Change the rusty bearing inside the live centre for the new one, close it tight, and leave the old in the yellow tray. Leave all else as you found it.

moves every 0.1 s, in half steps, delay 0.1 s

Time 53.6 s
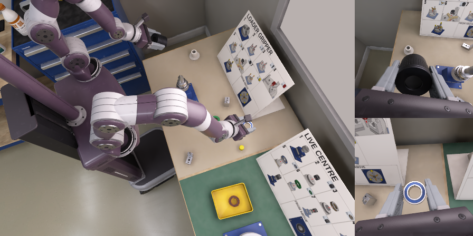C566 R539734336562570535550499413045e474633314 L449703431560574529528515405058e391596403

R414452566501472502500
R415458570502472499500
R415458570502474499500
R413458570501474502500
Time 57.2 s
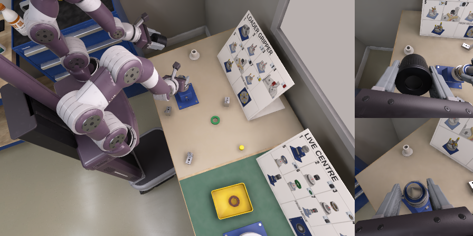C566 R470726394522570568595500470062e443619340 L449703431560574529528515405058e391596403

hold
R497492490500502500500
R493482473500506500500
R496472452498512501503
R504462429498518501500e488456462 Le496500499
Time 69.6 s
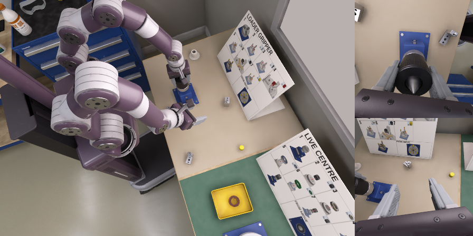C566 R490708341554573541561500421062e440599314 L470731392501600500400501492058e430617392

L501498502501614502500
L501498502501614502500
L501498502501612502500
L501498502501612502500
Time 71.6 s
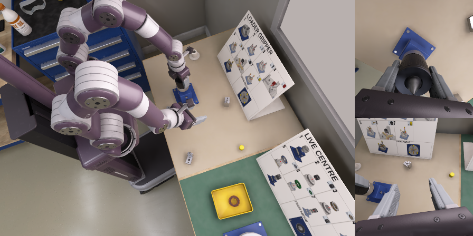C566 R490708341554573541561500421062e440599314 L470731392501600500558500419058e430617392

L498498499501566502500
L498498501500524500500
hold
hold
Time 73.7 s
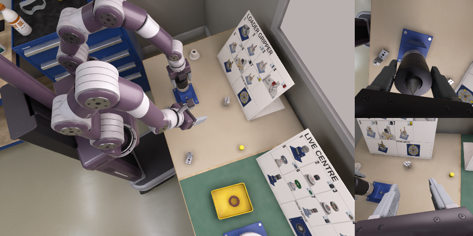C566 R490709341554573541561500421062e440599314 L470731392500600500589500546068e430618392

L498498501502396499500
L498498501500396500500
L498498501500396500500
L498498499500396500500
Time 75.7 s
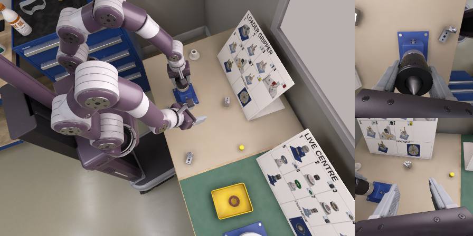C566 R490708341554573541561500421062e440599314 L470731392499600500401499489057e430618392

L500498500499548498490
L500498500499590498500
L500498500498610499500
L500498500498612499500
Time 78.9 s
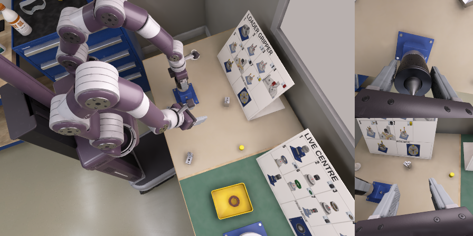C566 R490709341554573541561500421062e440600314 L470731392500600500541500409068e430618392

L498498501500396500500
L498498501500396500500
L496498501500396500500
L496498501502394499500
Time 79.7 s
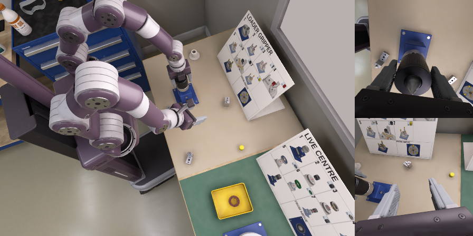C566 R490709341554573541561500421062e440600314 L470731392500600500593500538068e430618392

L496498501500396500500
L496498499500394500500
L496498499500394500500
L498498501500396500500
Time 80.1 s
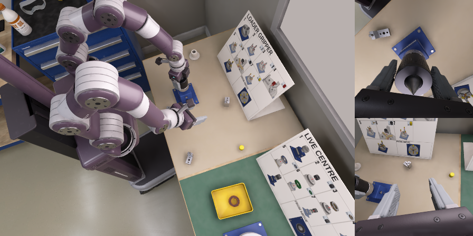C566 R490709341554573541561500421062e440600314 L470731392500600500540500592068e430618392

L498498501500396500500
L498498499500396500500
L498498499502396499500
L498498501502396499500
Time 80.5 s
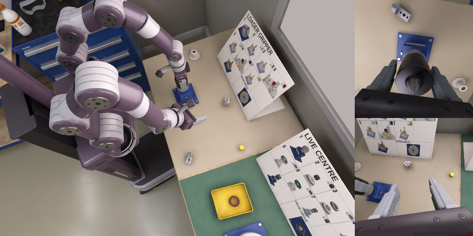C566 R490709341554573541561500421062e440600314 L470731392500600500465500594068e430618392

L498498501500396500500
L496498501500394500500
L496500501500394500500
L498500501499396498500
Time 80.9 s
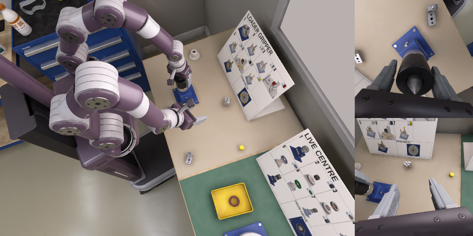C566 R490709341554573541561500421062e440600314 L470731392500600500409500542068e430618392

L498498501501404498500
L498496499500438500500
L498498499500476500500
hold
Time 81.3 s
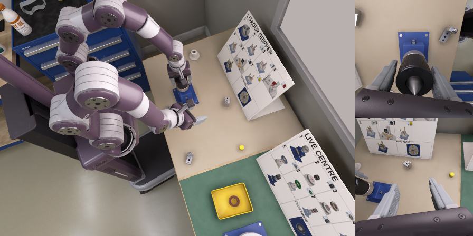C566 R490709341554573541561500421062e440600314 L470731392500600500401500488068e430618392

L498498501500502500460
L498498501500502500460
L500498500499500498460
L500498500499500498490
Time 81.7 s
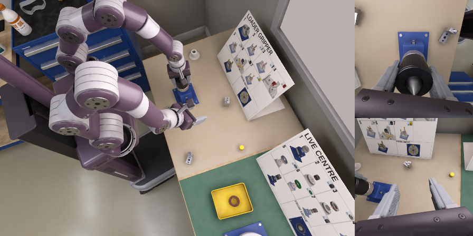C566 R490708341554573541561500421062e440600314 L470731392500600500401500487058e430618392

L500498500500508500490
L500498500500548500490
L500498500500588500500
L501498502499610498500
L501498502499614498500
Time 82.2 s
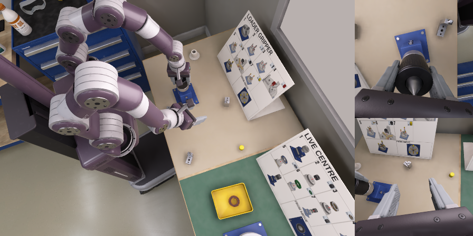C566 R490708341554573541561500421062e440600314 L470731392500600500402500520058e430618392

L501498502500616500500
L501498502498616501500
L501498502498616501500
L501498502498616501500
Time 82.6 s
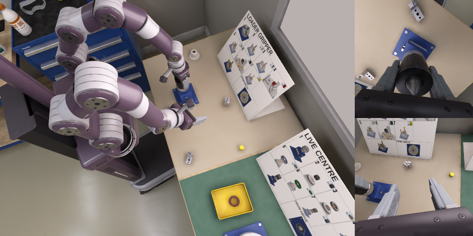C566 R489708341554573541561500421062e440600314 L469731392500600500449500586058e430618392

L502498501498614501500
L502498499498614501500
L502498499498614499500
L502498499498616499500
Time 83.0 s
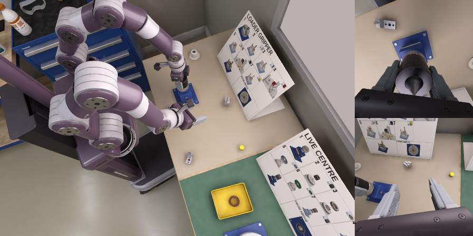C566 R489708341554573541561500421062e440600314 L469732392500600501529500596058e430618392

L502498499498616501500
L502498499498616501500
L502498499498614501500
L502498499498614501500
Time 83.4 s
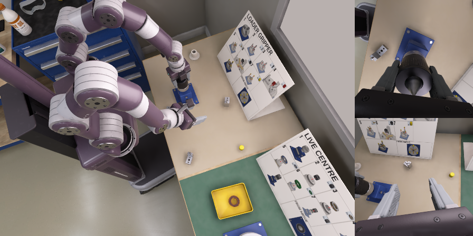C566 R489708341554573541561500421062e440600314 L469732392501600501591499542058e430618392

L502498499499616502500
L499498498499616502500
L499498498499614502500
L499498498501616502500
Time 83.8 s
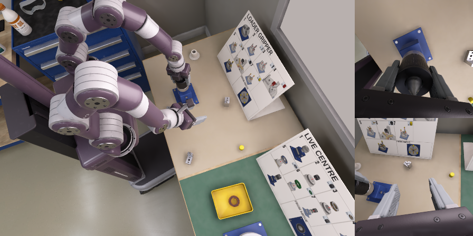C566 R489708341554573541561500421062e440600314 L470732392501600500592499461058e430618392

L499498498501616502500
L499498498501608502500
L499498498501568502500
L499498498501526502500
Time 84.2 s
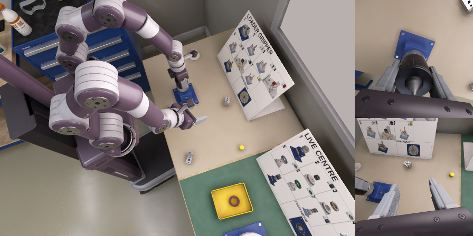C566 R490708341554573541561500421062e440600314 L470732392501600500534500406058e430618392

hold
hold
L500498500501500502510
hold
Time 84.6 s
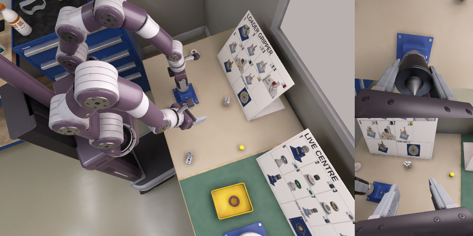C566 R490708341554573541561500421062e440600314 L470732392501600500524500403058e430618392

L498498499
hold
L496498501500494500500
L496498501500456500500
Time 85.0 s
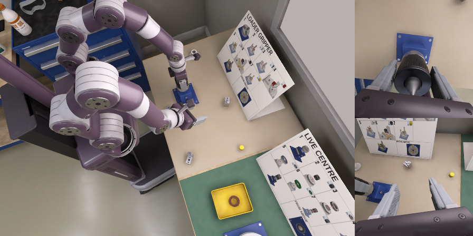C566 R490709341554573541561500421062e440600314 L470732392500600500524500403068e430618392

L496498501502414499500
L498498501502392499500
L498498501500388500500
L496498501500388500500
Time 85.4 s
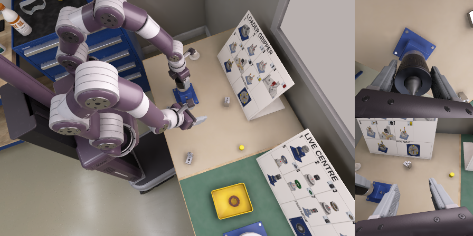C566 R490709341554573541561500421062e440600314 L470732392500600500569500427068e430618392

L496500501502388499500
L498500499502390499500
L498498499500390500500
L496498499500388500500
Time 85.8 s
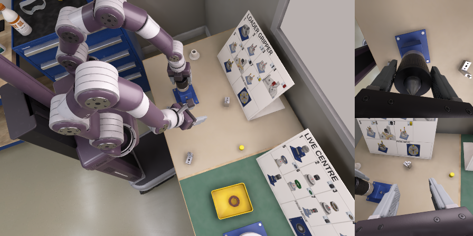C566 R490709341554573541561500421062e440600314 L470732392500600500600500500068e430618392

L496498501500388500500
L498498501502388499500
L498498501502390499500
L498498499500390500500
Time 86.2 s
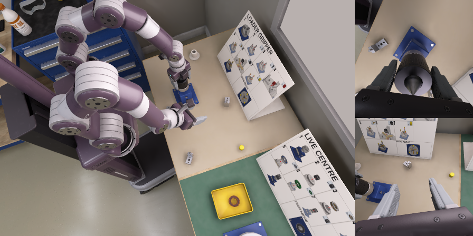C566 R490709341554573541561500421062e440600314 L470732392500600500567500574068e430618392

L498498499500390500500
L498498501500390500500
L498498501500390500500
L496498501500390500500
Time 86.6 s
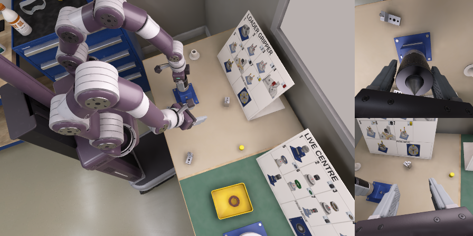C566 R490709341554573541561500421062e440600314 L470732392500600500493500600068e430618392

L496498501502388499500
L498500501502388499500
L498500499499396498500
L498498499499434498500
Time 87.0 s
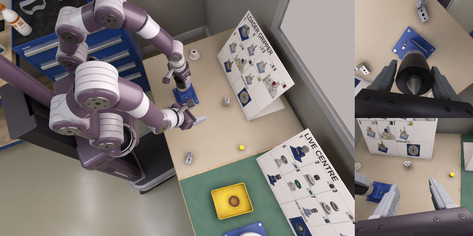C566 R490709341554573541561500421062e440600314 L470732392499600500422499563068e430618392

hold
hold
L498498501500500500460
L498498501500500500460
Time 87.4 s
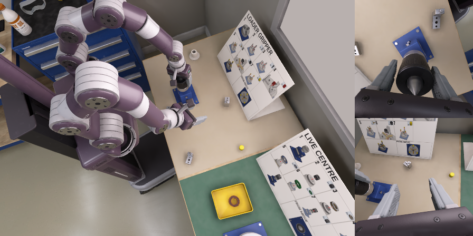C566 R490709341554573541561500421062e440600314 L470732392500600500407500538068e430618392

L496500501500500500460
L500498500500502500490
L500498500500508500490
L500498500500546500490
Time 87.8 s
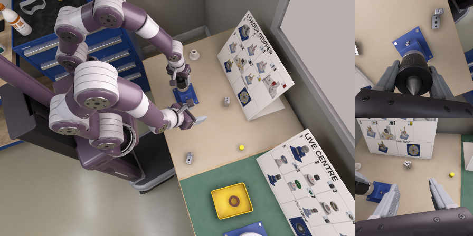C566 R489708341554573541561500421062e440600314 L470732392500600500408500538058e430618392

L500500500500586500500
L500500500500608500500
L500500500500612500500
L500500500500612500500
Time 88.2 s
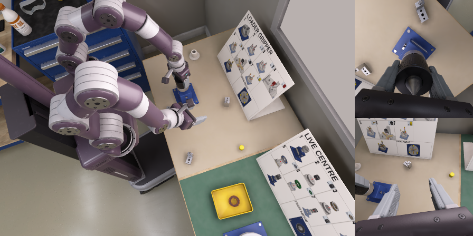C566 R490708341554573541561500421062e440600314 L470732392500600500438500579058e430618392

L500500500500614500500
L500500500500612500500
L500500500500612500500
L500500500500614500500
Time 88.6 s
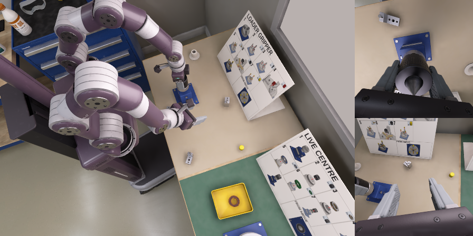C566 R490708341554573541561500421062e440600314 L470732392500600500515500599058e429618392

L500500500498614501500
L500500500498612501500
L500500500500612500500
L500500500500614500500
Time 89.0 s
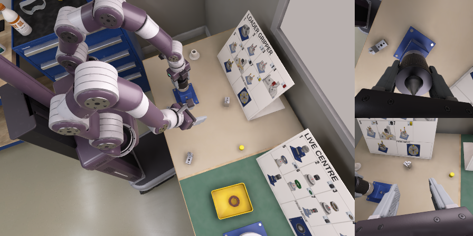C566 R489708341554573541561500421062e440600314 L470732392500600500583500556058e429618392

L500500500500612500500
L500500500501612502500
L500500500501612502500
L500500500501614502500
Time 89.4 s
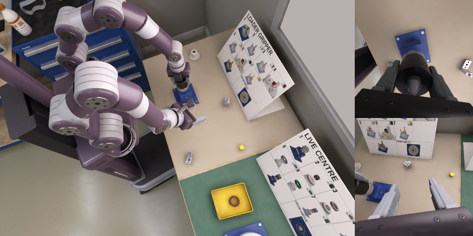C566 R489708341554573541561500421062e440600314 L470732392501600500598499478058e429618392

L500500500501610502500
L500498500501590502500
L500498500501568502500
L500498500501540502500
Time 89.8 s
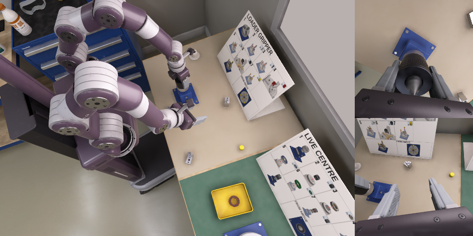C566 R489708341554573541561500421062e440600314 L470732392501600500557500418058e429618392

hold
hold
hold
L500498500500504500522
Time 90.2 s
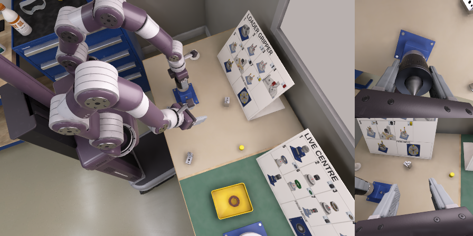C566 R490708341554573541561500421062e440599314 L470732392500600500543500410058e430618392

hold
hold
hold
L496488501
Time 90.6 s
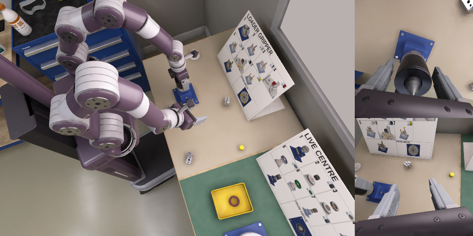C566 R490709341554573541561500421062e440600314 L470732392500600500542500409080e430618392

L496466501
L496436501
L496408501
L492406510501496496500
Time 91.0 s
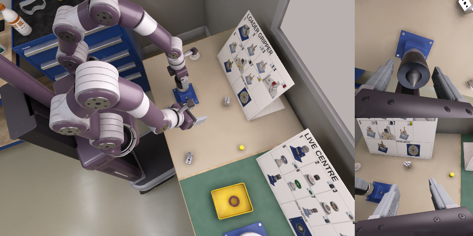C566 R490709341554573541561500421062e440600314 L470725392500600500542500409080e426614392

L482430527500490485500
L474458544502486477500
L469480554503482470500
R498498501 L466490559502480468500
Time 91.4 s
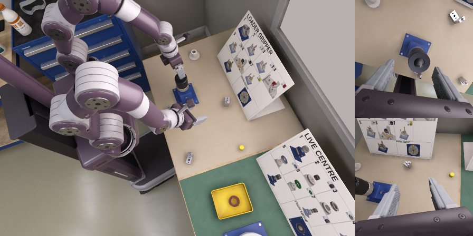C566 R490709341554573541561500421062e440600314 L467710397511599501547496412080e414603395

L464492559504480468500
L464492561506480467500
L464492561508480467500
L464494561508480469500
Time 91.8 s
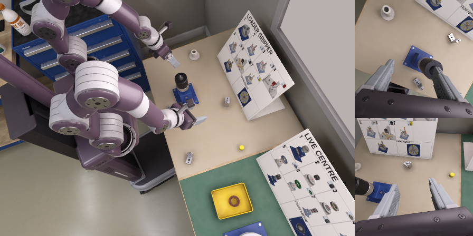C566 R490709341554573541561500421062e440600314 L460709410534594506557485419080e402598399

L463494565511478470500
L464492567511478470500
L465492565513478472500
L470494551512480476500e480512509
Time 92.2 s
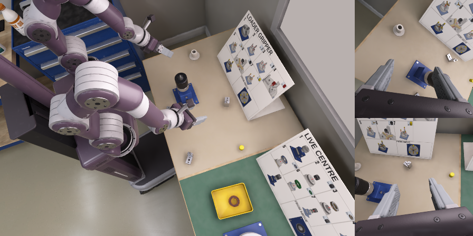C566 R490708341554573541561500421062e440600314 L453707422552584518564475428080e394598402

L477496537510486483500e492510508
L487496520506492490500
hold
L499500502
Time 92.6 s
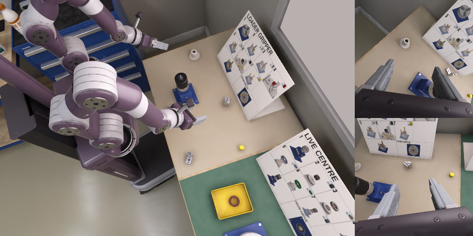C566 R490708341555573541561500421062e439600314 L449707431560575528568471433080e392599404

hold
hold
hold
hold
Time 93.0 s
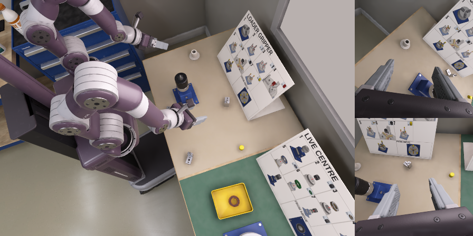C566 R490708341554573541561500421062e439600314 L449707431560574529568471433080e392599404

hold
L500498500
hold
hold
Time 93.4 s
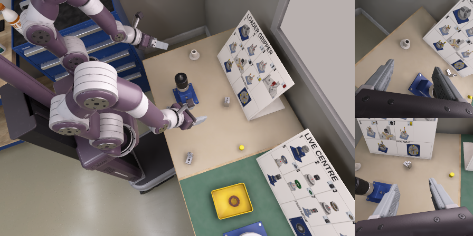C566 R490708341554573541561500421062e439600314 L449707431560574529568471433080e392599404

hold
hold
hold
hold
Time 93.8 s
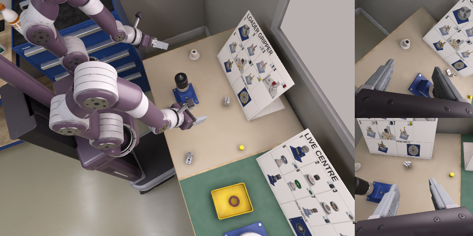C566 R490708341554573541561500421062e439600314 L449707431560574529568471433080e392599404

done
